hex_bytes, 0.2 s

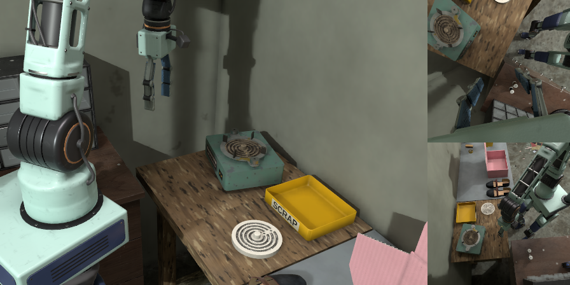R -124 494 1064, -1 100 0, -33 -1 -94, 87. Base. Camera 792, 2 51 86, 100 -5 0

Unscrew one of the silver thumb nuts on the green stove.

A0F6F294D7FF817BE96F5800800800
